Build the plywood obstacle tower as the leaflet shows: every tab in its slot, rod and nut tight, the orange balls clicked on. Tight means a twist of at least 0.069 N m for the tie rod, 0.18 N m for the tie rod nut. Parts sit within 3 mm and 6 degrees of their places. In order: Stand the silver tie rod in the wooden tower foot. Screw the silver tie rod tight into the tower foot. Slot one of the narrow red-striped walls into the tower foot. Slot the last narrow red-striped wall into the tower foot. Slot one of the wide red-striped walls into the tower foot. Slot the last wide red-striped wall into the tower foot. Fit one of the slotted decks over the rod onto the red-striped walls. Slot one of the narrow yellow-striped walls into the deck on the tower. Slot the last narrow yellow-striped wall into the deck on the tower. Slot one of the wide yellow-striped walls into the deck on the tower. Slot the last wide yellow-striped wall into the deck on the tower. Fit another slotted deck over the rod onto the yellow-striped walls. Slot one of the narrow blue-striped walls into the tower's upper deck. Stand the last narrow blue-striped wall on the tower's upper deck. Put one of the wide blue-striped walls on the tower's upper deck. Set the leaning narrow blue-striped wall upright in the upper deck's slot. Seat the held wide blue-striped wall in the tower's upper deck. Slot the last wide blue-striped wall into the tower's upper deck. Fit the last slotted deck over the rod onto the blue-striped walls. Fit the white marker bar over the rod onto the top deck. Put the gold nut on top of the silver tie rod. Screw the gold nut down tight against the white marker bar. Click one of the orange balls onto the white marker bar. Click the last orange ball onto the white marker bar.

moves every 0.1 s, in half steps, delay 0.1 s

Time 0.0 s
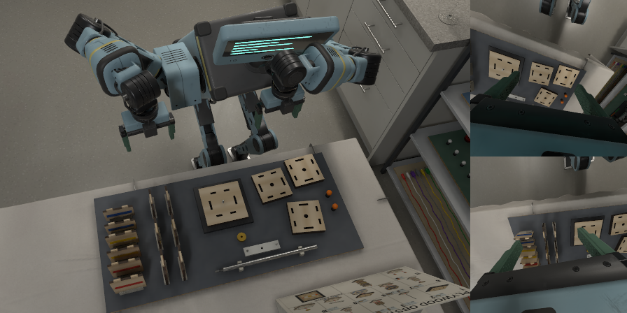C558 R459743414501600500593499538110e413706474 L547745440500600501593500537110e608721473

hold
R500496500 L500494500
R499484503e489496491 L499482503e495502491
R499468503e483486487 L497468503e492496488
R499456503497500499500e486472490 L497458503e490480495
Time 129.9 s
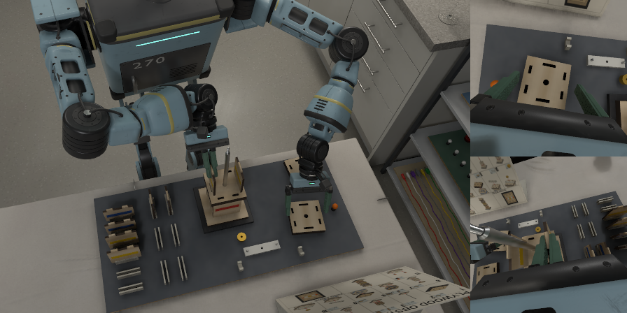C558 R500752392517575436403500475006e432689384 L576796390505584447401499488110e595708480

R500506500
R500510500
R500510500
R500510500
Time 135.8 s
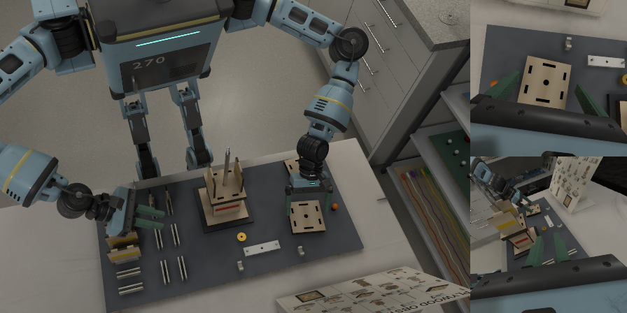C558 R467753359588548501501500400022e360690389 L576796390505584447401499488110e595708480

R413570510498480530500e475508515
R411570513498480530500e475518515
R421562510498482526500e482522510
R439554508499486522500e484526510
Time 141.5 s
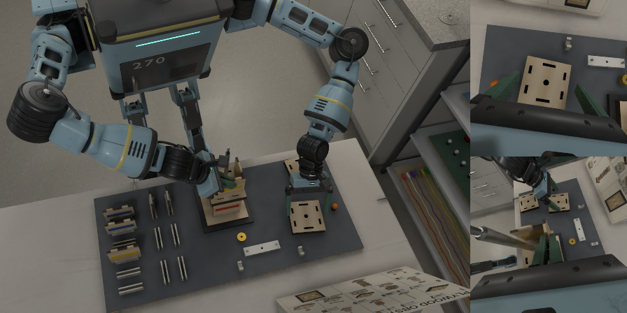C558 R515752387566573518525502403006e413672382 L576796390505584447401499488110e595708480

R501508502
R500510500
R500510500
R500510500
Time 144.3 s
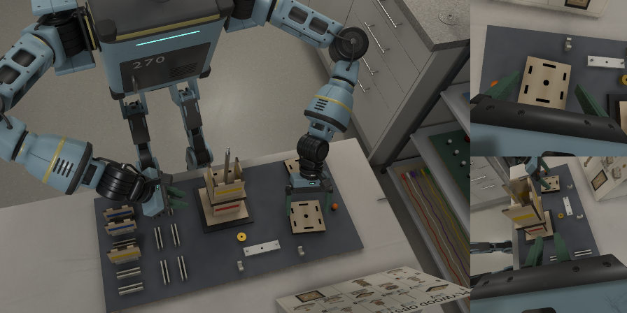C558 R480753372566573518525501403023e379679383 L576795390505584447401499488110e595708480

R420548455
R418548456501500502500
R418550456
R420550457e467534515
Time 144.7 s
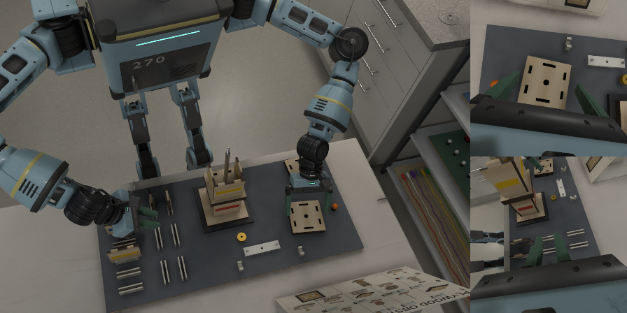C558 R462764363566573518525501403023e366690386 L576796390505584447401499488110e595708480

R423548460e475528513
R436540467
R454534475
R476530485
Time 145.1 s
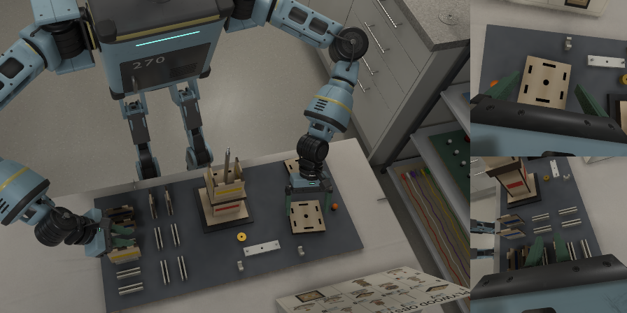C558 R445774355566573518525501403023e360696389 L576796390505584447401499488110e595708480

R492530494
R499518498
hold
hold
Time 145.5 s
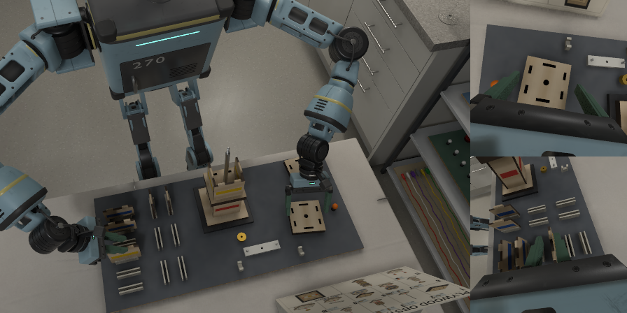C558 R442780353566573518525501403023e360700390 L576796390505584447401499488110e595708480

hold
R500510500
R500522500502498499500
R500534500
R499538498
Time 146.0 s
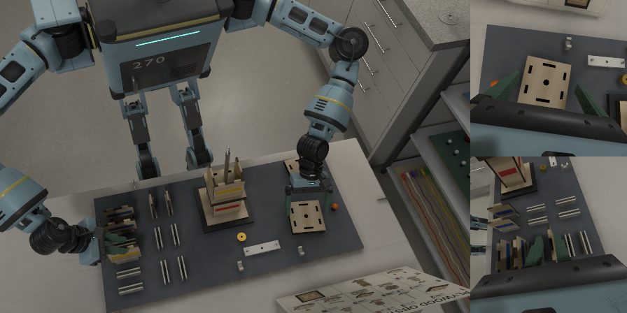C558 R442782353566573519525502403023e361701389 L576796390505584447401499488110e595708480

R502534499499500498500
R502524499
hold
R500504500
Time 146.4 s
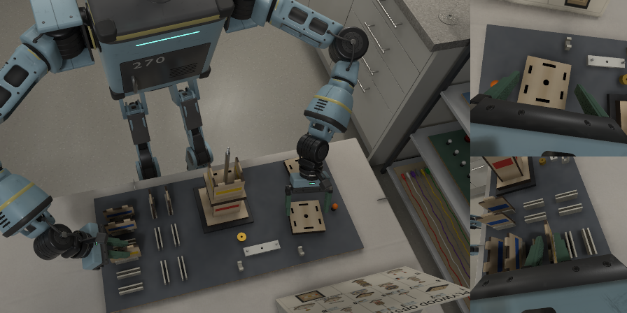C558 R442789353566572519526502403023e363706389 L576796390505584447401499488110e595708480

R500500500
R500500500500500500478
hold
hold
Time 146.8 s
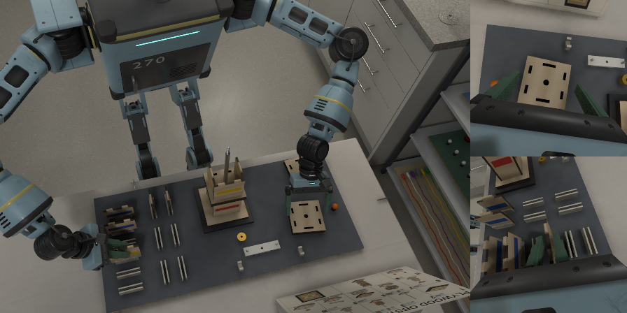C558 R442789353566572519526501403012e363706389 L576796390505584447401499488110e595708480

hold
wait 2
R498490501
R498476501
R501454502e490466501
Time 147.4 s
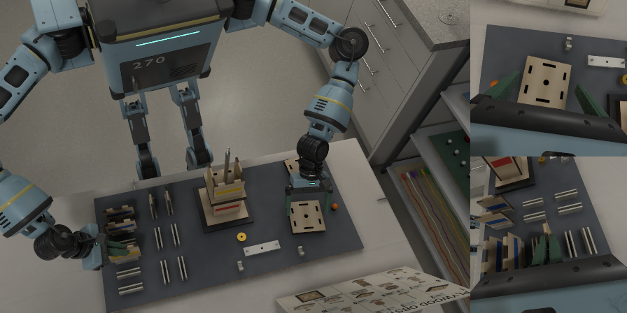C558 R442789353566572518525501403006e362706389 L576796390505584447401499488110e595708480

R501434504
R510424511501498502500
R521432525501494502500
R539446540500488500500
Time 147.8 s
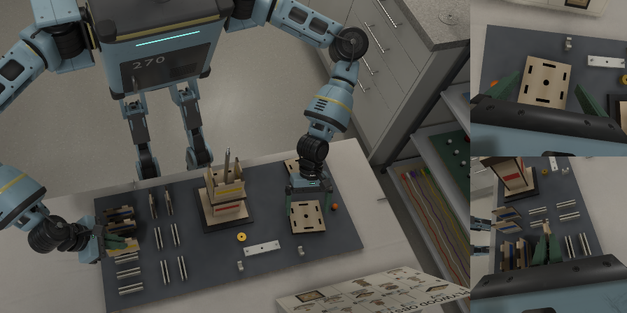C558 R443776354566573519526502403006e359698390 L576796390505584447401499488110e595708480

R555458557500484500500
R565464569500482500500
R567466573500482500500e532476483
R570464576500480500500e540472480
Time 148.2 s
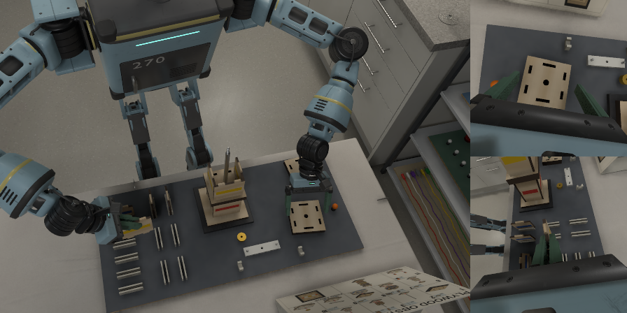C558 R454766365563573526536502407006e362692388 L576796390505584447401499488110e595708480

R570464576500480500500e544474481
R569464574499480498500e547476482
R567464574502480499500e553476482
R568466576502480499500e564472483
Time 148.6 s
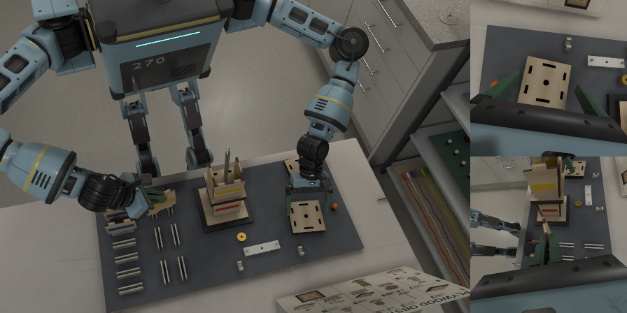C558 R470758381559573534549501413006e371686384 L576795390505584447401499488110e595708480

R569464574500482500500e564474485
R568466572500482500500e570476487
R567468573500482500500
R569464567
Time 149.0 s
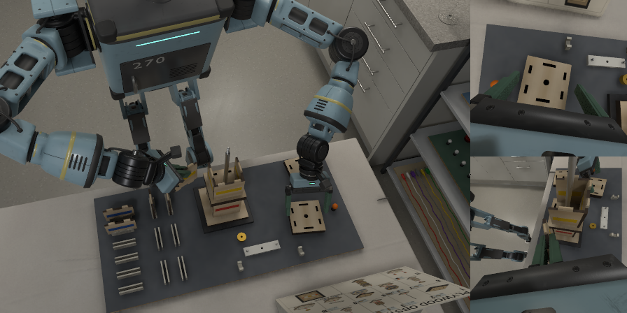C558 R485751397553573543562502421006e386681381 L576796390505585447401499488110e595709480

R566474558502504499500
R558480542502516499500
R544490519499528498500
R534498506499534498500
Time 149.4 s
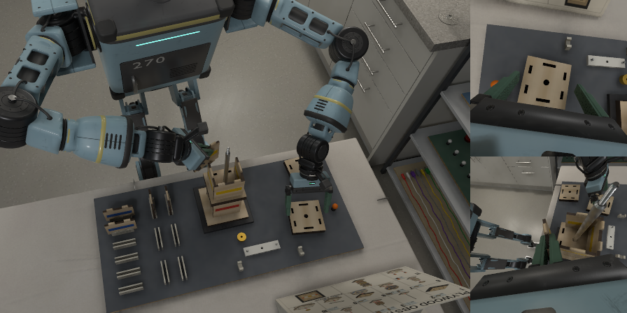C558 R499744409553573543561502421006e400674380 L576796390505584447401499488110e595708480

R528500501502536499500
R525500500500534500500
R523500499500530500500
R518506496500524500500
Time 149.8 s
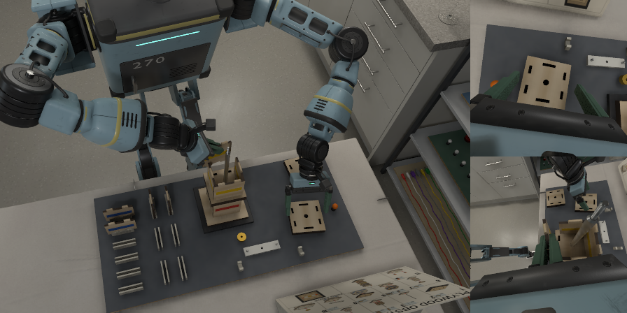C558 R506744410563573528538502408006e410660386 L576796390505584447401499488110e595708480

R511520494500516500500
R506528494500510500500
R504532492
R503526495
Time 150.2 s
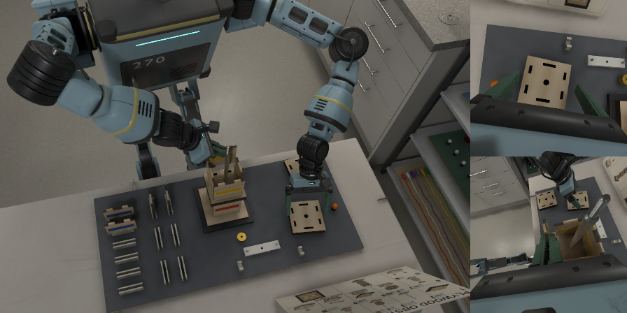C558 R509748409566573519525502403006e419653391 L576796390505584447401499488110e595708480

hold
hold
hold
hold
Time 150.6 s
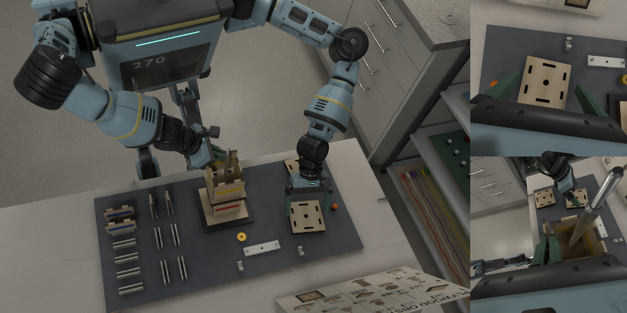C558 R510751408566573519525502403006e421655390 L576796390505584447401499488110e595708480

R499500496499500498500
R499498492501500496500
R501500489500500494500
R501504491
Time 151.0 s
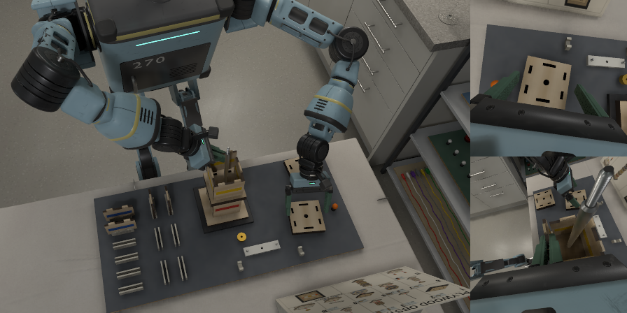C558 R510751407568571518525501403006e420656389 L576796390505584447401499488110e595708480

R501508497501500497500
R500508500
R500510500
R500512500
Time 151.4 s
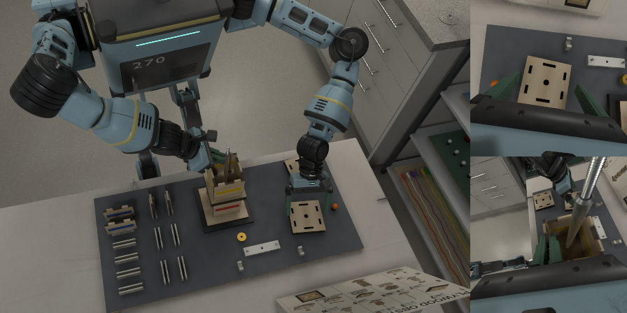C558 R510753406569570519525501403006e419659388 L576796390505584447401499488110e595708480

R500512500
R500510500
R500510500
R500508500
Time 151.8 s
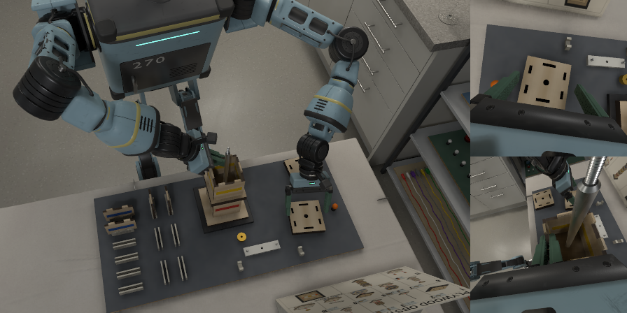C558 R510755406569570519525501403006e420660387 L576796390505584447401499488110e595708480

hold
hold
R500502500500500500511 L501512497
R500500500 L503522497500498500500
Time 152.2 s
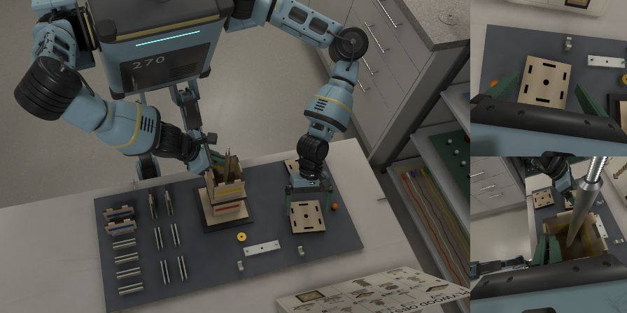C558 R510755406569570519525501403006e421660388 L576796390505584447401499488110e595708480

L503528497
L502530499499498498500
L500528500
R499496503 L500524500500500500460
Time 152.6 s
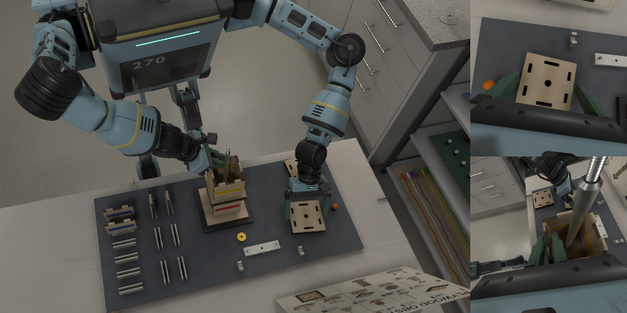C558 R510755406569570518525501403017e421660388 L576802389507584447401500487110e594712478

R498482501 L500512500500500500460
R500468500 L498504501500500500460
R499456498500502500500 L498504501500500500490
R499450498 L498504501500500500490
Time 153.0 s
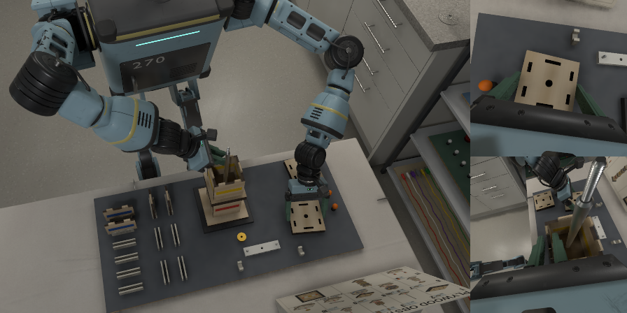C558 R509751407569570518525501403017e419658388 L577804389507584447401499487104e593714478

R495450497501508502500 L498504501500500500490
R490452495501516502500 L498502501
R486440490501524502500 L500488500
R481428487501530504500 L498468501
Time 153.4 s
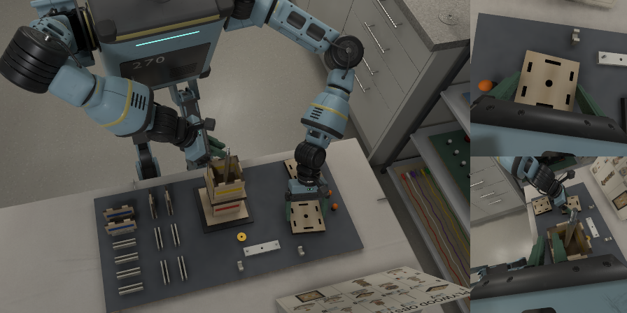C558 R508739406570571513516502401017e416648394 L576804389506584447401499487103e593714478

R477418487502536506500 L496438499500506500500e514458510
R477424489502534506500 L488426502500512500500e515450512
R485454492501522504500 L492448501e510466509
R496486495
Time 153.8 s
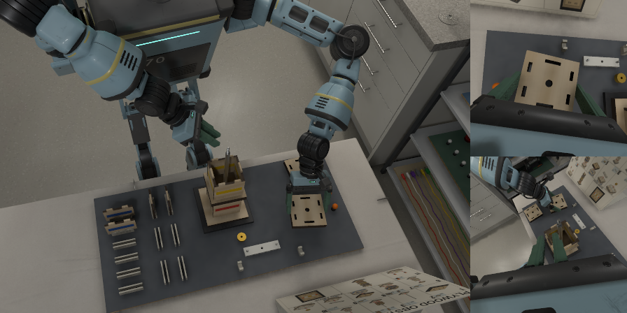C558 R504722403569573497492503400017e413629411 L575791389504584446400499492103e595707480

R501502496e497502497
Re496504493 L501498497
R500500500498500501500
Re497502497
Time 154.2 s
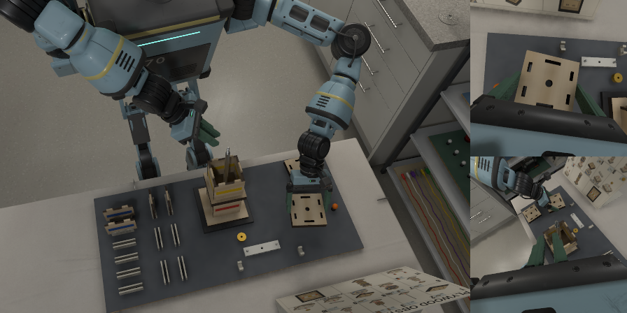C558 R503722403568573496491504401017e412627412 L575791389504584446400499492103e596705480

L501500502
hold
hold
R498500501e496504493
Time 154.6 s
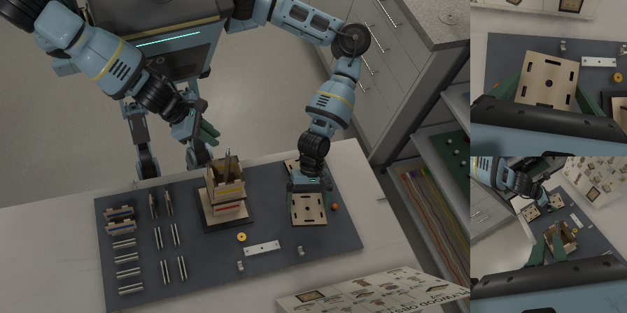C558 R504722403568573496491503400017e412627412 L575791389504584446400499492103e596706481

Re493504492
hold
hold
R500500500e496504493
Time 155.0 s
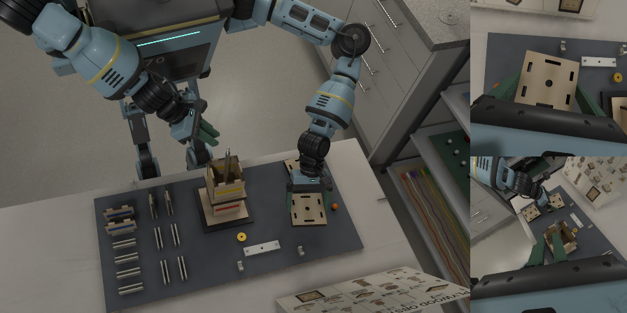C558 R503722403568573496491504400017e411628411 L575791389504584446400499492103e596705481

Re492506490
Re495506491
Re495506491
Re492508490
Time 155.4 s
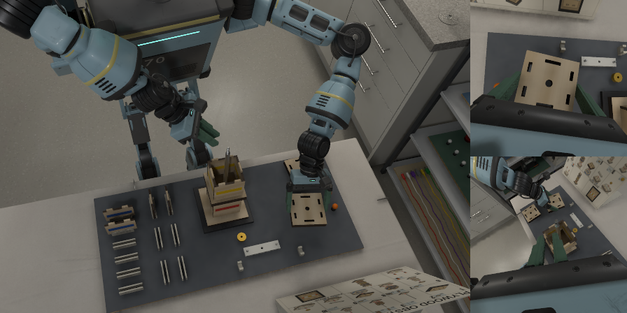C558 R503722403569573496491504400017e410629410 L575791389504584446400499492103e596705480

Re489512487
Re487514481
Re483520474
Re475534462
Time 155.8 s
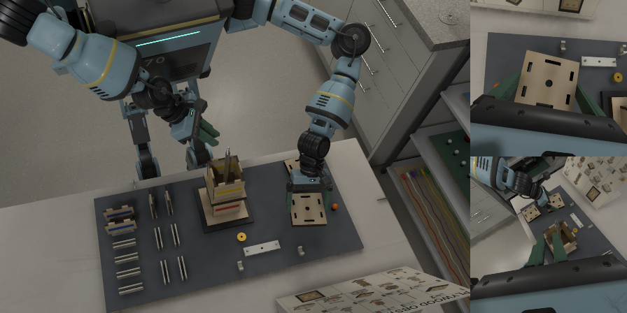C558 R504722403569573496491504400017e408631407 L575790389504584446400499492103e596705481

R501502502e469548451
Re466558448
R498496501500502500506e466562450 L496490499500504500500
R487484494501516502500e463548464 L482460502500516500500
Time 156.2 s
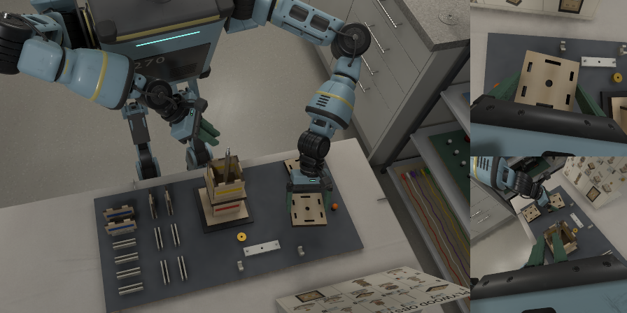C558 R503722403568573496490504401017e402641397 L575791389503584447400499493103e596705480

R477476489501530502500e468532479 L466426501500530500500
R471498489501538504500e484528482 L460416505500536500500
R469528489501538504500 L460416505500536500500
R466554488501538504500 L461416505500536500500
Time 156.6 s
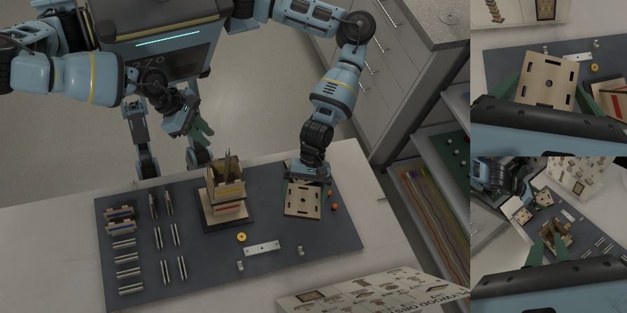C558 R498721401564575482468504405023e395649391 L567775390492584446401499514103e597697483

R465570489503536501500 L459416503500536500500
R463576491503536501500 L457414504502536499500
R463576491501538504500 L459412503502536499500
R463578491501538504500 L460414505501536502500
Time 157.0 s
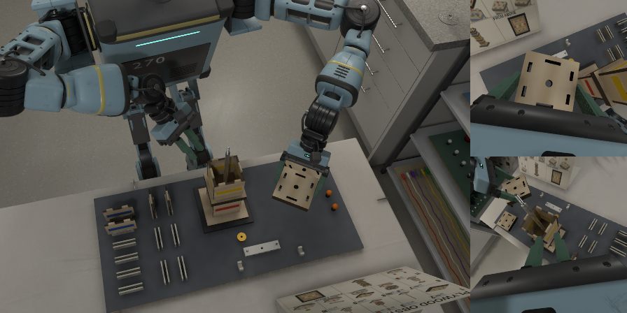C558 R490736399554577467443505418023e398658386 L558757391478584451409500540103e598689486

R466578493503538503500 L460416507501536502500
R463578491503538503500 L460414505500536500500e494468494
R461578492501536504500 L459414503500534500500
R461580492501536504500 L460414505500536500500
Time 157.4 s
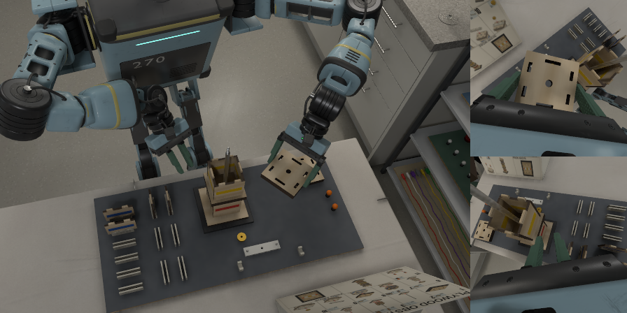C558 R482754397540580455422503437023e406670382 L550738392465584458423499564103e598683486

R461582492503538503500 L458420508502536499500
R463576491503538503500e527564493 L452422508500536500500
R464576493503536503500 L437432508501536502500e483472468
R467566496501530504500 L422450512501534502500e479474463
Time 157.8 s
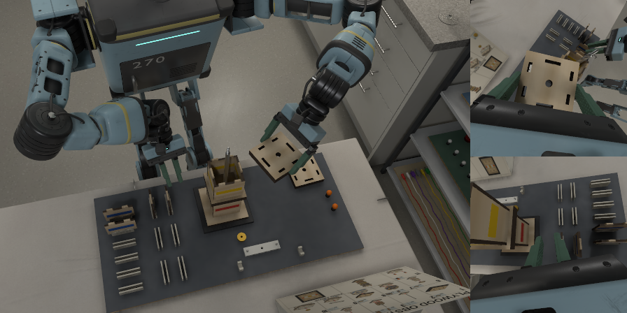C558 R473771396524582447408502461023e412685379 L540721394455584470443499582103e595678482

R473554496501524504500 L407460512500532500500
R487544498501512502500 L401482514500530500500
R496534499500504500500 L407492512500528500500
R498518501 L425498510500522500500
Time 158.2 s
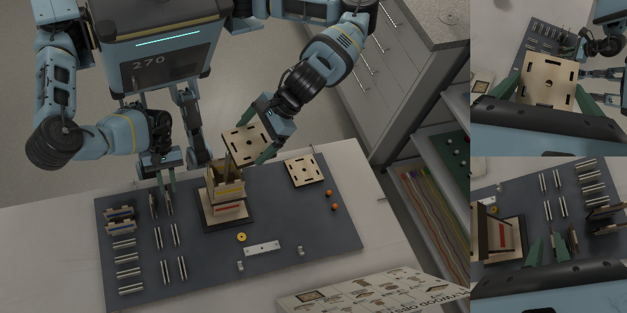C558 R468783395514582445403500475023e415696379 L520714397449584481464499593103e590673472

L448504509501514502500
L474516504501508502500
L492522503
L500516500
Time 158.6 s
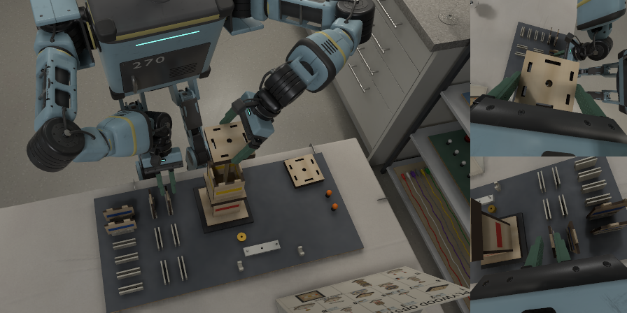C558 R468784395514582445403500475023e415698379 L510716399447584487474499597103e587674466

hold
hold
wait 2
L500498500498500501500
L500502500
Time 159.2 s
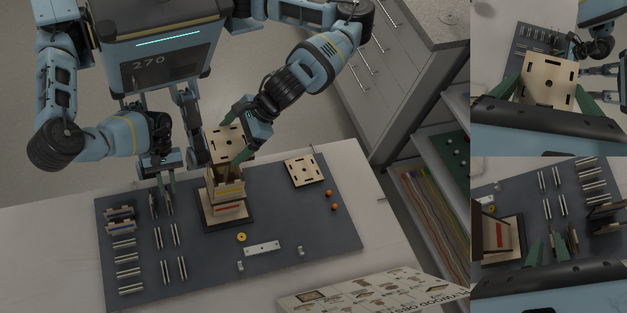C558 R468784395514582445403500475023e415697379 L510718399447584487474499596103e587675466

L500506500
L500510500
L498510501e501496502
L498510501
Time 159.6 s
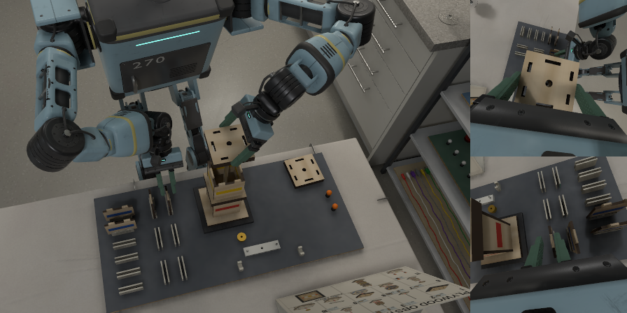C558 R468784395514582445403500475023e415697379 L510719398447584486474499596103e587675466

L500510500
L500508500
L501510502
L500510500
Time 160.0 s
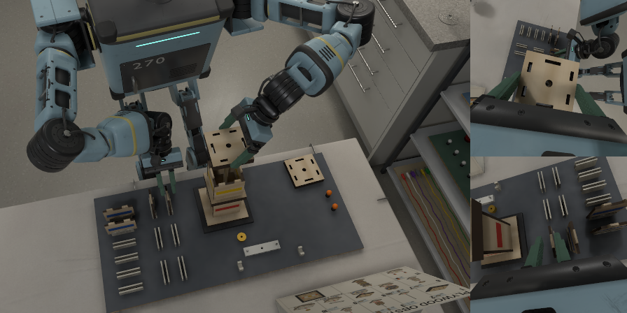C558 R468784395514582445403500475023e415698379 L510721398447584486474499596103e587675466

L500512500
L500512500
L500510500
L500510500
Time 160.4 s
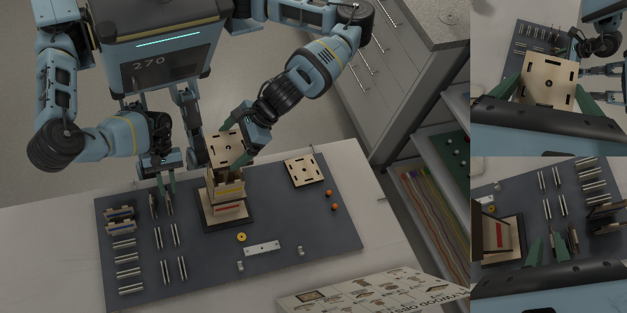C558 R468784395514582445403500475023e415698379 L510724399447584486474499596103e587677466

L500510500
L500510500
L500510500
hold
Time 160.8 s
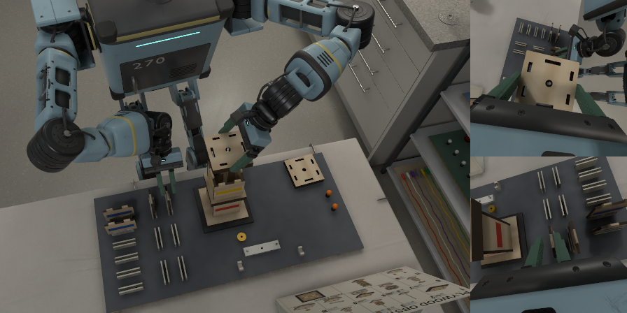C558 R468784395514582445403500475023e415698379 L510726398447584486474499596103e587678465

L501502502
hold
L500500500
hold
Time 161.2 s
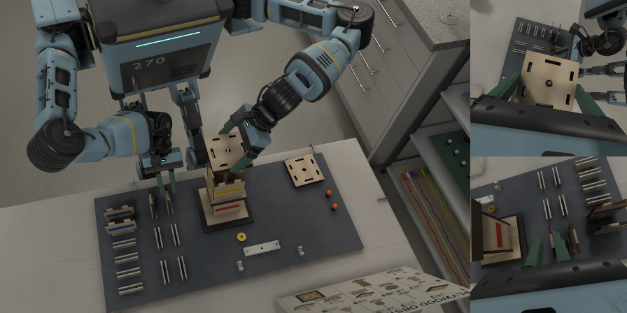C558 R468784395514582445403500475023e415698379 L510727399447584486474499596103e588678466

L500506500
L500516500
L500532500
L500546500
L500554500
